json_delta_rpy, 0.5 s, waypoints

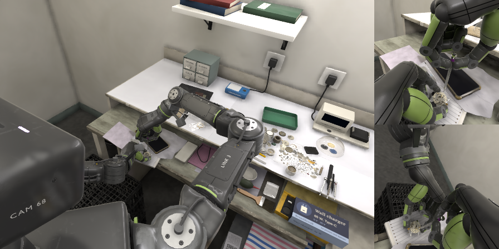R 507 -213 900, 3 11 -99, -5 99 11, 0, tips 18 38 106, 19 52 108, 7 45 63, -11 43 56, -22 42 51. L 498 -205 835, 26 -65 -72, -96 -27 -10, 13, tips 16 -27 124, 15 -65 125, 7 -43 70, -10 -41 62, -21 -39 57. Camera -110 -171 1544, 71 -23 -67, -25 -97 7

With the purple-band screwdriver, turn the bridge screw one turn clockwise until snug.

{"right": {"position": {"x": 0.4, "y": 0.4, "z": -3.5}, "rotation": {"roll": 0.1, "pitch": 0.1, "yaw": 11.7}, "thumb": {"thumb_x": 0.8, "thumb_y": 4.6, "thumb_z": -2.0}, "index": {"index_x": 1.3, "index_y": -4.9, "index_z": -2.9}, "ring": {"ring_x": -0.2, "ring_y": 0.3, "ring_z": -0.1}, "little": {"little_x": 0.4, "little_y": 0.0, "little_z": -0.1}}, "left": {"position": {"x": 0.1, "y": -0.2, "z": -0.3}, "grip": 0.00, "thumb": {"thumb_x": -0.6, "thumb_y": -3.0, "thumb_z": -0.6}, "index": {"index_x": 0.4, "index_y": 3.8, "index_z": -0.9}, "middle": {"middle_x": 0.0, "middle_y": 0.0, "middle_z": -0.1}, "ring": {"ring_x": 0.0, "ring_y": -0.1, "ring_z": -0.3}, "little": {"little_x": 0.2, "little_y": 0.0, "little_z": 0.4}}}
